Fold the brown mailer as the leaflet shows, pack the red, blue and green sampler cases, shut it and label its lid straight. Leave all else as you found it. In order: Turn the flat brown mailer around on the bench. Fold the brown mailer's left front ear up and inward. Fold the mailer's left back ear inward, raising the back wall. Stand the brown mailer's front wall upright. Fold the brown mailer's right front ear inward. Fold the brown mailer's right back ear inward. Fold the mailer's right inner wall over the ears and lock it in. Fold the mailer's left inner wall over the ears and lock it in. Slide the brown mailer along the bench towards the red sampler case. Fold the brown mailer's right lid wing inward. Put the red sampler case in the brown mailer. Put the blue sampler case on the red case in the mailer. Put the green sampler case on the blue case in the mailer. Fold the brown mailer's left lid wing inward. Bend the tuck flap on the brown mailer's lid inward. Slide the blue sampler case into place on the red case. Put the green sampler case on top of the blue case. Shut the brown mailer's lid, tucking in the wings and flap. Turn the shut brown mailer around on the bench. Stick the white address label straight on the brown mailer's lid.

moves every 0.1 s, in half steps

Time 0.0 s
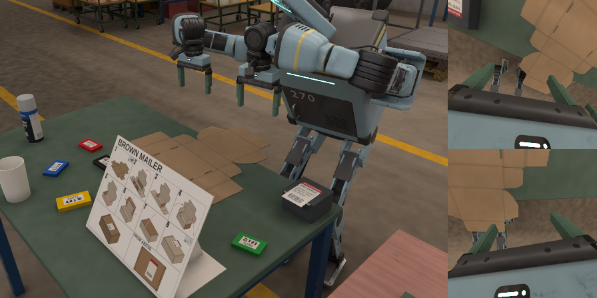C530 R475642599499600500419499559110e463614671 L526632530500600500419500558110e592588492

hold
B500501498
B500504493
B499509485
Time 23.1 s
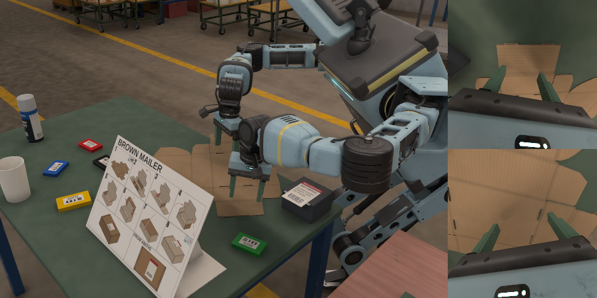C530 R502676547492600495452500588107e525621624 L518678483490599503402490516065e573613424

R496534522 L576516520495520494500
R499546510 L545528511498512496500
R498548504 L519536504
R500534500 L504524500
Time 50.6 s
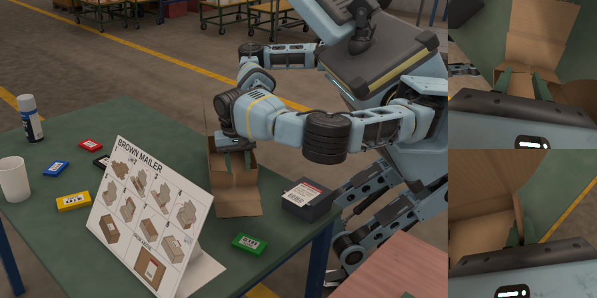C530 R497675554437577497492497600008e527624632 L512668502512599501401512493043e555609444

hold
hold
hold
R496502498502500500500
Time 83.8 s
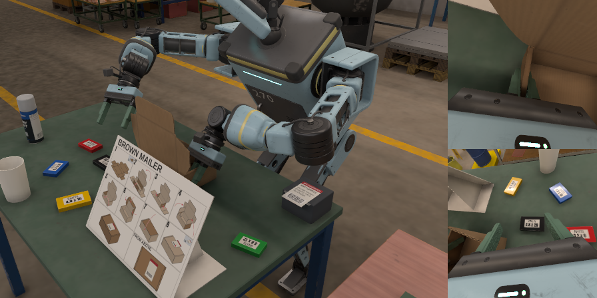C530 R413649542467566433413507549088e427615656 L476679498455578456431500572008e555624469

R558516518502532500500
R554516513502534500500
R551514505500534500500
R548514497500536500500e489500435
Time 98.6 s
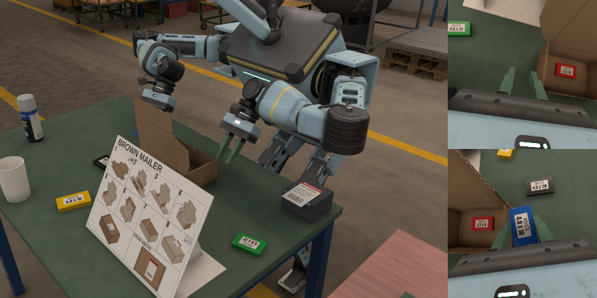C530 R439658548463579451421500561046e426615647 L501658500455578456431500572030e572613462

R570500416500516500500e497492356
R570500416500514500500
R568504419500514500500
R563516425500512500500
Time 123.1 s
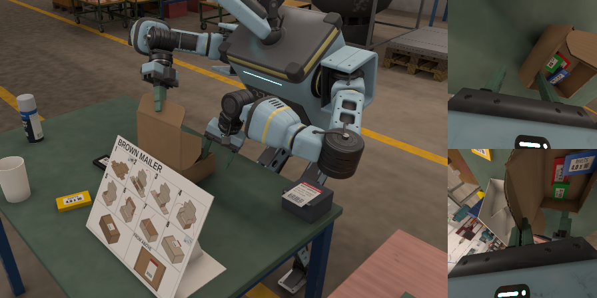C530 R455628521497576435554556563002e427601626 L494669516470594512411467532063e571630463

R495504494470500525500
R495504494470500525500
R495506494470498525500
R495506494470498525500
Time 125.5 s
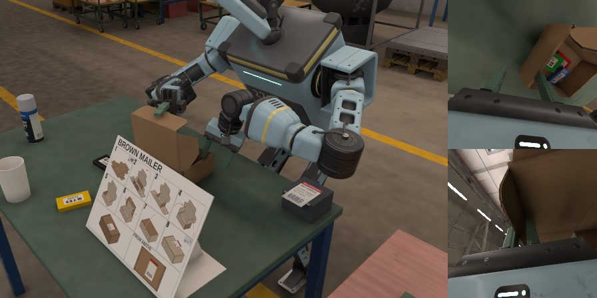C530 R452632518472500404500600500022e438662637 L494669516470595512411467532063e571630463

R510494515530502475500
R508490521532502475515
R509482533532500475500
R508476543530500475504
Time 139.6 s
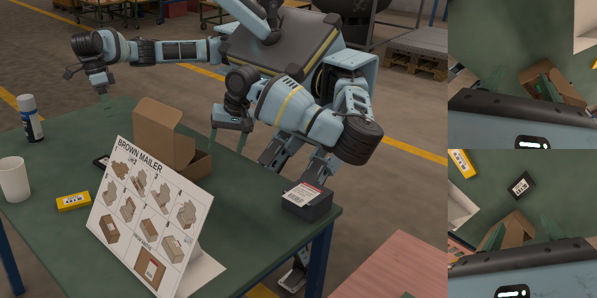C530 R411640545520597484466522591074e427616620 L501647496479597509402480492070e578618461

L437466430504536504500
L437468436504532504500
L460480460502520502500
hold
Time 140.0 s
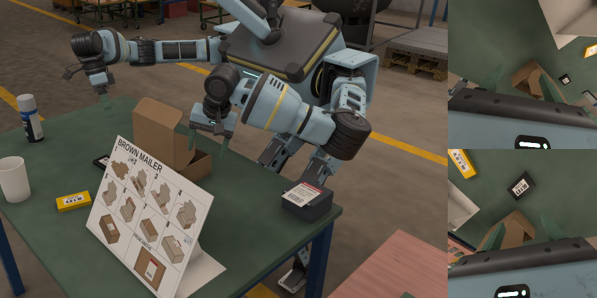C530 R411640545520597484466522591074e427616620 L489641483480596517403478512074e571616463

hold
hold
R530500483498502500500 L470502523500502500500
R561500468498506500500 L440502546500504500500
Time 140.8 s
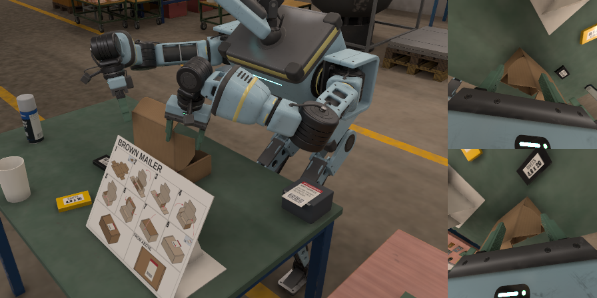C530 R428640536520597483470522593074e428618616 L472641496481597517404478518074e552614470

R544504477 L460504540500502502500
R536506478e504498483 L470506537
R532506479e504496483 L475506535
R532506483 L479508532
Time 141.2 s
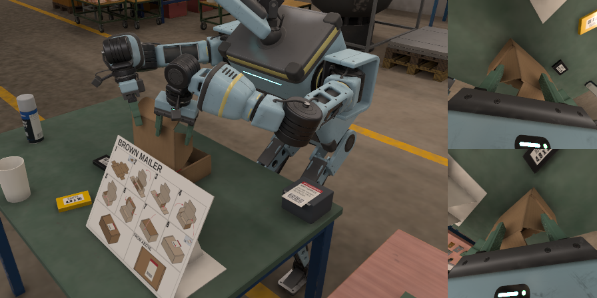C530 R437641532519597483471522593075e429618612 L465642504481597517404478519074e545614475

R528512499 L493514529
R524520514 L509520525
R522524522 L519524524
R523524524500500498500 L521526524
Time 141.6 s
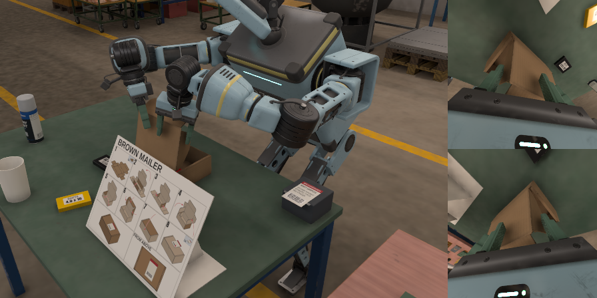C530 R442644534519597483471522593075e428621614 L466645510481597517404478519074e544616475

R516518514 L516518514
L507508505
hold
R500500500
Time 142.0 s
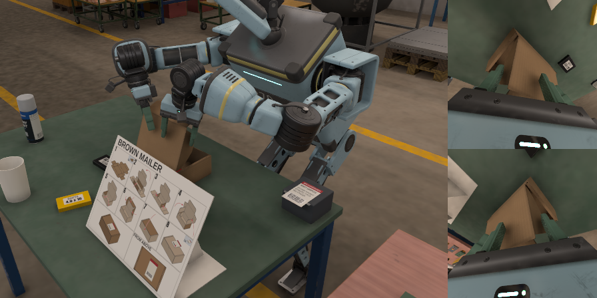C530 R444646535519597483471522593075e428622616 L468647512481597517404478519074e546617474

R502502502 L500502502
R509510509 L509512509
R518522518 L518522518500502500500
R522530522 L520528522
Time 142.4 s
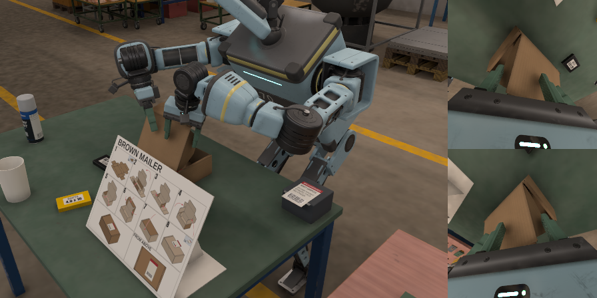C530 R446649538519597483471523593075e427624618 L470651515481597517405478520074e547619474

R520536520 L518532520e511512493
R518540518 L516536516
R514540515 L511534513
R509526509 L505524508
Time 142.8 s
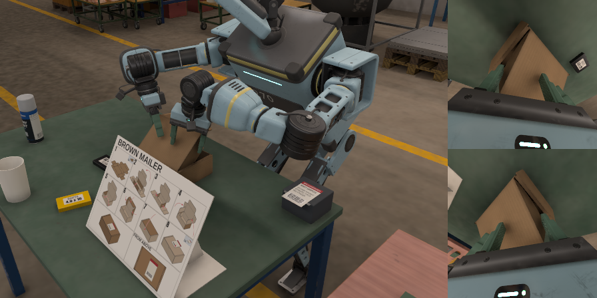C530 R449656541519596482471523593075e427628623 L473657518480597517405477520074e549622472

R502514504 L500510502
hold
R498506500502502500500
hold
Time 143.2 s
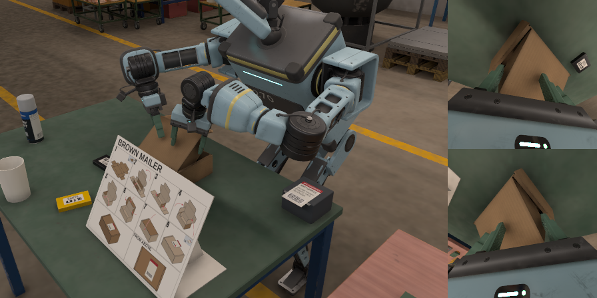C530 R450656542520596482472524593075e427629624 L473658518480596518405477520074e549623472

R500506500500502502512 L500502500498498500513
R506512503495502515500 L503506506486498505500
R513516509488504523500 L505506512475498511500
R511514509479504514500e496506541 L509470505471508513500
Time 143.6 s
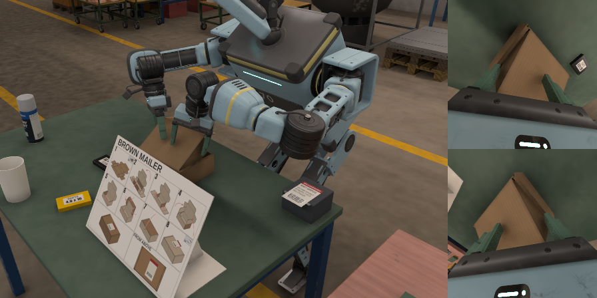C530 R451658542509596475471526592088e427629626 L474659520476597506406475523088e549621472

R505514508476502500500 L510432497473516511477
R501522506479500492500 L513420505477520510500
R500526504483500492500 L519430526477522508460
R502526502491500495500 L517448552477522508473
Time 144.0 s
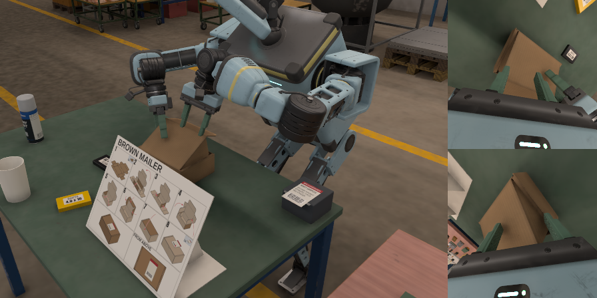C530 R451660544512591461473541587086e426633636 L478643523468595492413474541044e548611473

L515478571477522508469
L508504576477522508500
L502520574475520509500
L502538560475522509500
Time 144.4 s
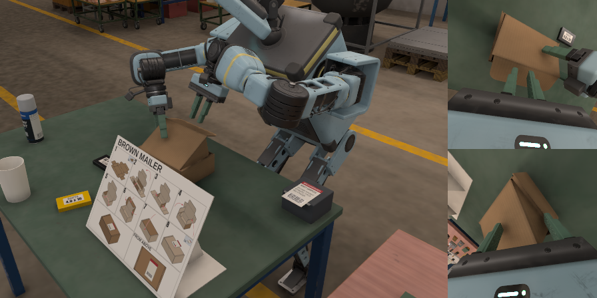C530 R451660544512591461473541587086e426633637 L479645539460590481422478559021e538605481

L504548544479522508500
L504534520488512505500
L501512506496504502500
hold
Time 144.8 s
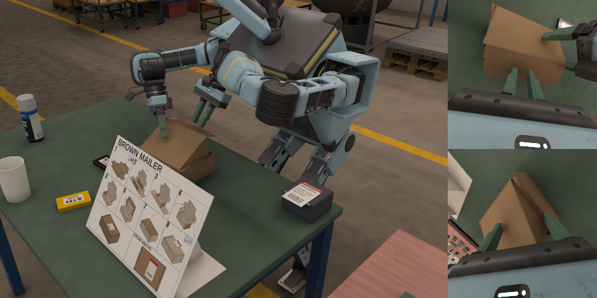C530 R451661544512591461473541587086e426633637 L480650543455587477428481567021e534606485

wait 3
L498502498
hold
hold
L498500498
hold
L498504498
L498518496
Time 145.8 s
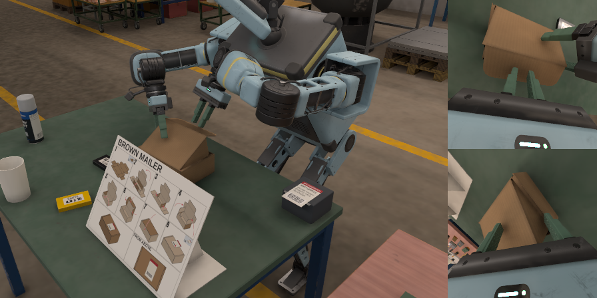C530 R451661544512591461473541587086e426633637 L480650543456587477428481567021e534606485

L495534494
L491536489
L486530485
L482524482
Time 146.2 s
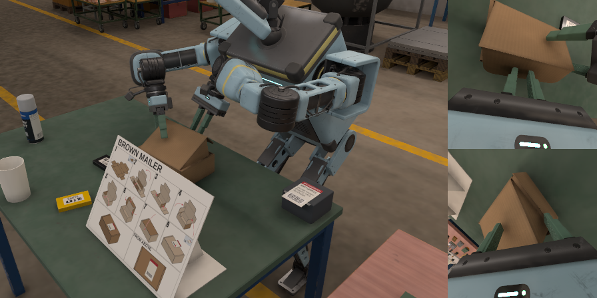C530 R451661544512592461473540587086e426633637 L478657541456587477428481567021e534610484

R502518500 L482522480
R506522501506500501500 L489526487
R508528503519500504500 L495526494
R510532503527500507500 L500528500
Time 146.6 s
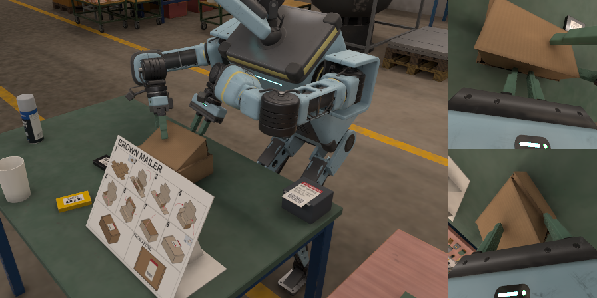C530 R451661544509594466472535589085e426632633 L477661539456587477428481567021e535613483

R508536501531500507500 L504528504
R508532501533500507500 L519516508
R506524501531502505500 L531498513500498500495
R504512502524502504500 L531496507506488501500
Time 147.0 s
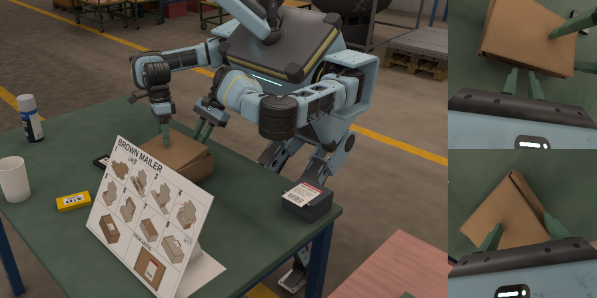C530 R452664544503599487469513594086e427629622 L480665541456587477427481566016e535615483

R502500500521502504500 L524504500514478501496
R500502498523502506500e506470461 L519510492518474500500
R500510498525500508500e508458457 L517512490518472502497
R498512500521500508500e507468467 L519512492516472502500
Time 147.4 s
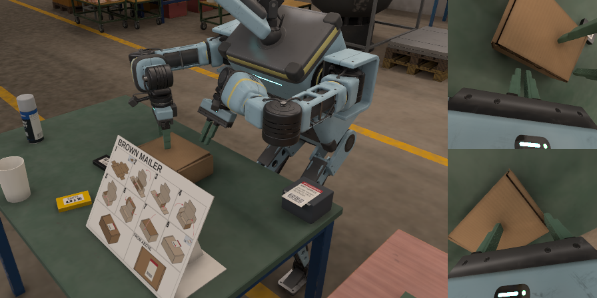C530 R453664544499600504469496595087e429624613 L485666540459589479417473549008e537618481

R498512500515502505500e506482477 L519510492516474500500
Re503492490 L517510492516474500500
R498502500 L517512492516472502491
R496468500498500498500e497462508 L517512492518472502500
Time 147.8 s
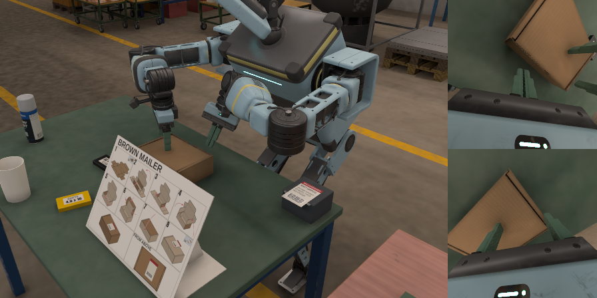C530 R453664544497600509470491595087e429621611 L489668538461590482410467528000e541623478

R496432498494500499500e497440510 L515510492516476500500
R498440500 L512506495510486501500
hold
R500500500500500498500
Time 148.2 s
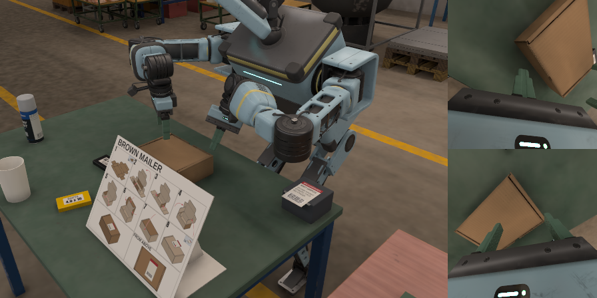C530 R453655544498600506470494595087e429613612 L492670537462591485408464514000e544626476

R500500498 L498500500
hold
hold
L500500502
L502500502
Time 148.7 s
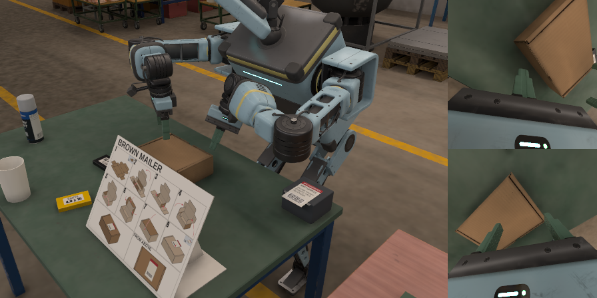C530 R453655544499600506470494595087e429613613 L492670537462591485408464515000e544626476

hold
hold
hold
R471508475496500496460 L498502496504492498500
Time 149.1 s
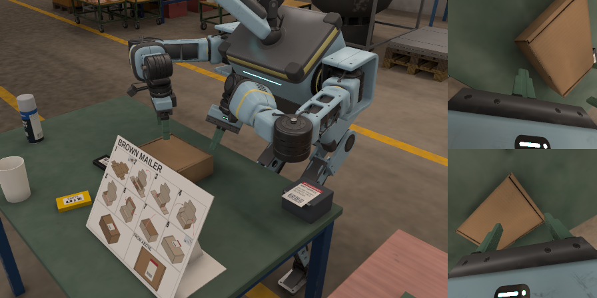C530 R452655543499600505469495595087e429613613 L492670537463592485408465514000e544626476

R443514452489500493460 L495506490508484497500
R430518441487500491460 L495508486510482499500
R432520441487498491460 L495506488510482499500
R440528446487498493460 L497506488508482499500
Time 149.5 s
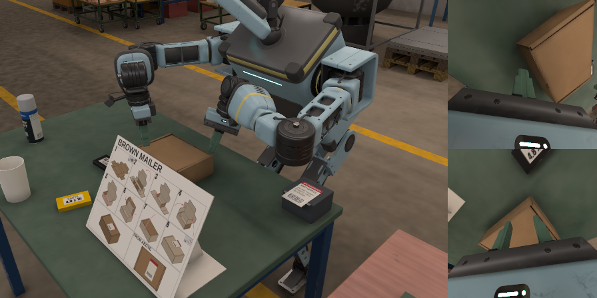C530 R438659531506600497469505595037e430617609 L491671535466593487406465499000e545628475

R449538457487500493460e505518485 L497506488508482497500e508502495
R467558473487500491470 L495506488510482499500
R487570489487498491500 L493506489508484499500
R507554505 L488508485504490500500
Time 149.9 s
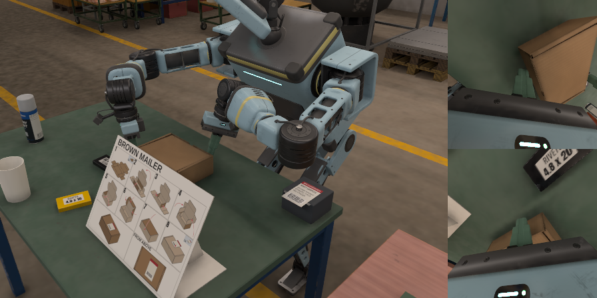C530 R433671526512599489469515594000e430623609 L490672532468594488407467486000e547630474

R518524516 L484508482502496500500
R514506521498498500500 L488506481502496500500
R504502522498494500500 L492502479504494500500
R499500528498490502500 L491502471506488501500
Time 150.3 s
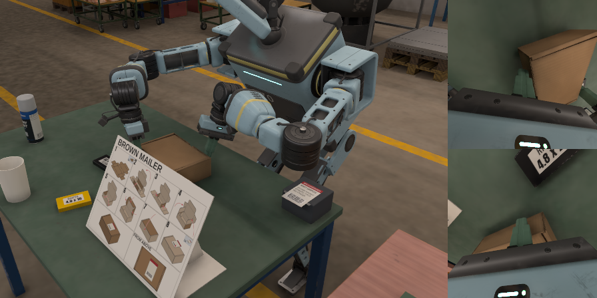C530 R435673530512598487466516593000e429626614 L487673528469594489407467481000e549630473

R500500536496486504500 L488500461510484501500
R502500542496484502500 L484500459510482499500
R504500542498484502500 L482500460510482499500
R506500538498484502500 L480500460510482499500
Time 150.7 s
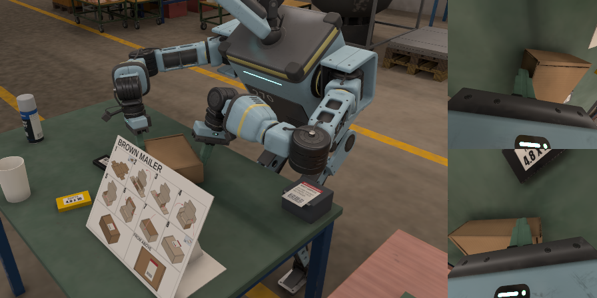C530 R435673539511598486455517588000e427626622 L484673519470595492411469466000e554631471

R508500535498484502500 L480500462510482499500
R512500535496484502500e496496535 L476500464510480501500
R514500535496484504500e496494537 L472500467510480501500
R517500532498484504500e497496532 L470502467510482499500
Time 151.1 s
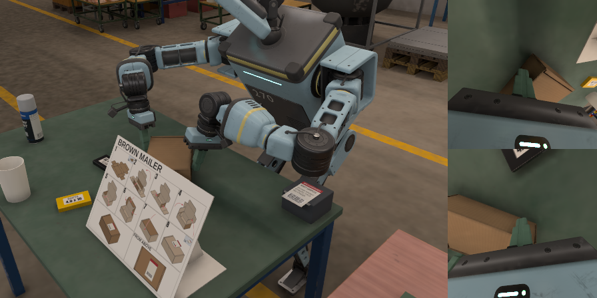C530 R437673546509598485445518581000e426626630 L479673512471596496417473452000e556632470

R521502530498484502500e499500528 L469502469510482499500
R525502528498484502500 L465500471510482499500
R527500525498484502500 L461500476510482499500
R530500521498484502500 L458500478508482499500
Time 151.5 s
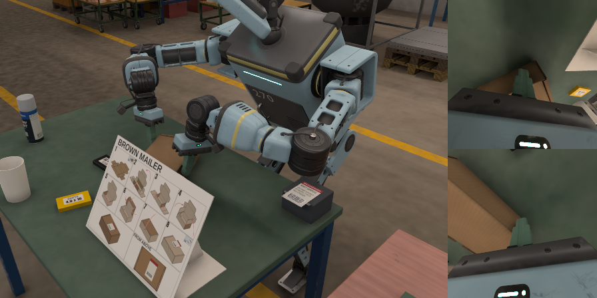C530 R442673552509598485435517574000e426626636 L471673506473596499424478439000e554633471

R532500517496484502500 L456500480508480499500
R534500515496484504500 L454500485510480499500
R533498513498484504500 L452500487510482497500
R533500509498484504500 L453500491508482497500
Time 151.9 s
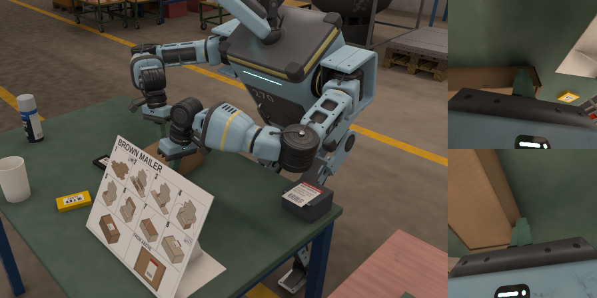C530 R450673555508598484426517565000e426626638 L461673502475597502433484428000e547633475

R533500505498484502500 L453500493508482499500
R532500503498484502500 L453500495510482499500
R530500503498484504500 L459498494508482497500
R513496511498490502500 L481496490
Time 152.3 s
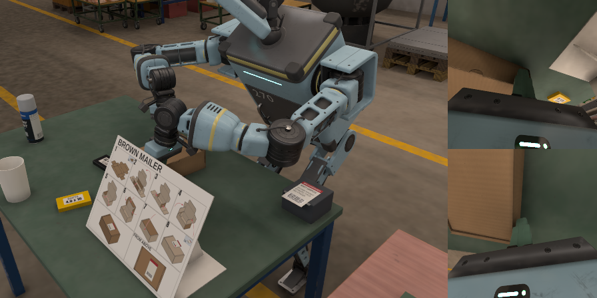C530 R456673556507598483418515556000e426627637 L452673501476597505443490419000e540632480

R496492517 L502494484502496500500
R491494513 L509494485
R496498504
hold
hold
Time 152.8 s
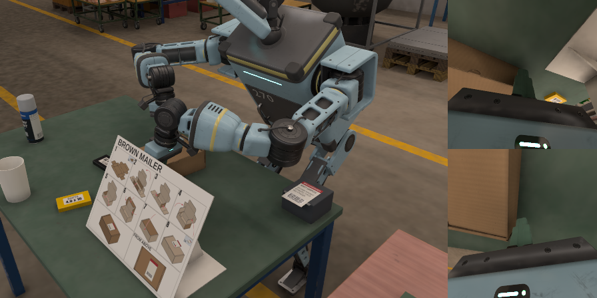C530 R455672558507598483418516556000e426626640 L453672498476597505443490418000e540631480

L535490492514496499510
L573478483530492499511
L588474473536490498500
L586474475538490496505
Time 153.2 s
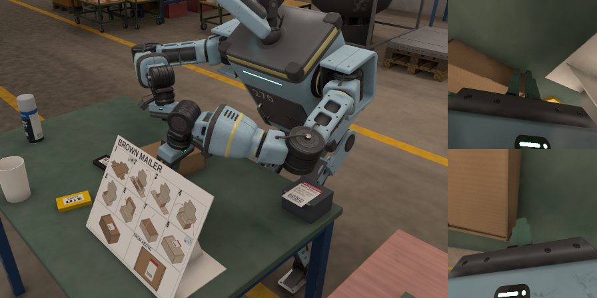C530 R455672558507598483418516556000e426626640 L465669495476595520447504415011e552634472

L584478475538492496500
L584484471538492496500
L583488465538490496500
L579492464538490496505
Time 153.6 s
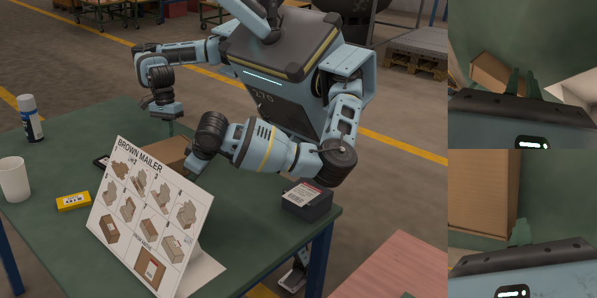C530 R455672558507598483418516556000e426626640 L483665490475587544453529416016e570639466

L577498462536490496500
L574500460536490496500
L576500458536492496500
L576500458538492496505
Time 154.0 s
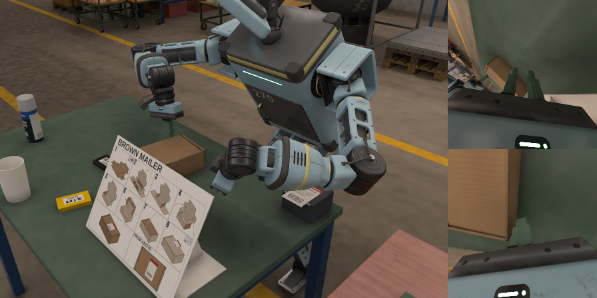C530 R455672558507598483418516556000e426626640 L500664481473573563460551424021e587643464

L574500458538490496500
L574500458536490496500
L574500456536490496500e559500502
Re498492502 L574500456536492496505
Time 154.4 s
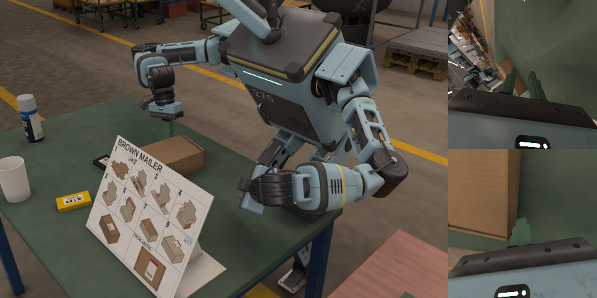C530 R455672558507598483418516556000e426626640 L516664472469554578467571438026e600644464

L574500456536492496500
L574500456536490496500
L574500454536490496500
L574498454536492498505
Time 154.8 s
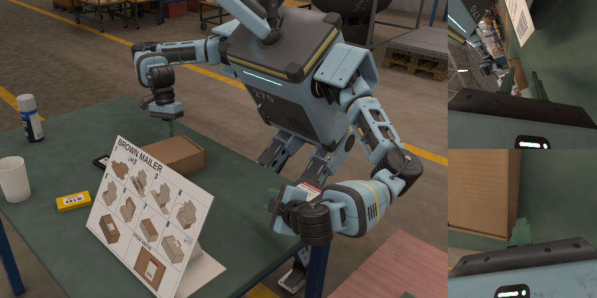C530 R455672558507598483418516556000e426625640 L532664463464532587472586457031e609645466

L574500454536492496500
L568498459534492497500
L544500473522494498500
hold
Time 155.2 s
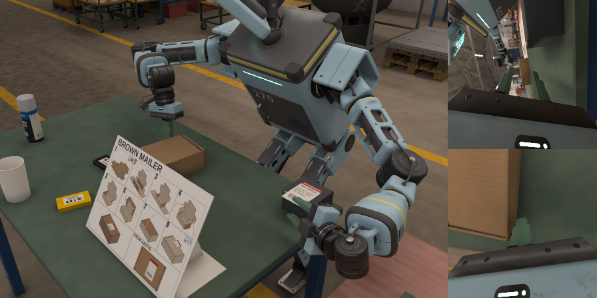C530 R455672558507598483418516556000e426625640 L546663455458512590475594476036e612646467

hold
L498500502
L500500504
L508504519
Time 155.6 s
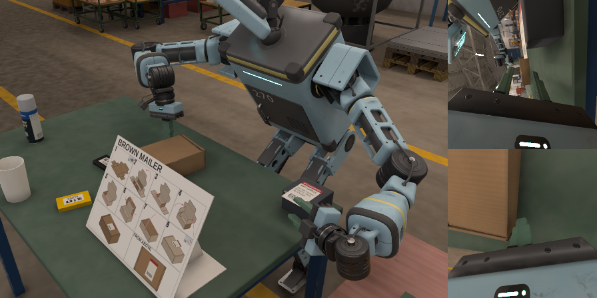C530 R455672558507598483418516556000e426625640 L546663455459512590475594476036e613646467

L514508535500500500494
L518508540
L516504535
L510502519
